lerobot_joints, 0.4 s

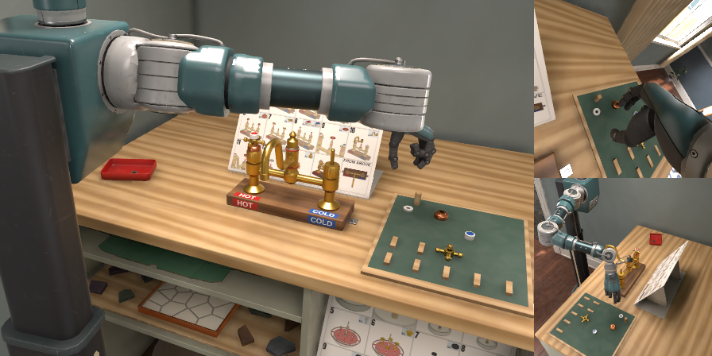R joints 73 82 -86 91 50 -68 81, 501 -555 1014, -1 1 -100, 49 -87 -1, 46, tips 15 16 124, 23 77 125, 6 78 126, -10 40 66, -22 39 60. Torso joints 802. Base. Camera -636 -498 1512, 87 22 -45, 25 -97 2
{"j1.pos": 73.0, "j2.pos": 81.8, "j3.pos": -85.8, "j4.pos": 90.8, "j5.pos": 50.2, "j6.pos": -68.1, "j7.pos": 81.1, "grip.pos": 48, "thumb_x.pos": 15.2, "thumb_y.pos": 16.1, "thumb_z.pos": 124.3, "index_x.pos": 23.5, "index_y.pos": 77.0, "index_z.pos": 125.2, "middle_x.pos": 6.3, "middle_y.pos": 77.8, "middle_z.pos": 125.5, "ring_x.pos": -9.6, "ring_y.pos": 40.4, "ring_z.pos": 65.7, "little_x.pos": -21.6, "little_y.pos": 39.4, "little_z.pos": 59.5, "t1.pos": 802.0, "forward.pos": 0.0, "left.pos": 0.0, "turn_left.pos": 0.0}

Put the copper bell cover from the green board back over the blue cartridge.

{"j1.pos": 72.4, "j2.pos": 77.3, "j3.pos": -93.3, "j4.pos": 70.9, "j5.pos": 56.3, "j6.pos": -49.5, "j7.pos": 68.3, "grip.pos": 48, "thumb_x.pos": 15.4, "thumb_y.pos": 15.8, "thumb_z.pos": 124.3, "index_x.pos": 23.9, "index_y.pos": 76.8, "index_z.pos": 125.5, "middle_x.pos": 6.4, "middle_y.pos": 77.8, "middle_z.pos": 125.5, "ring_x.pos": -9.7, "ring_y.pos": 40.0, "ring_z.pos": 65.0, "little_x.pos": -21.5, "little_y.pos": 39.4, "little_z.pos": 59.6, "t1.pos": 801.9, "forward.pos": 0.2, "left.pos": 0.0, "turn_left.pos": 0.0}
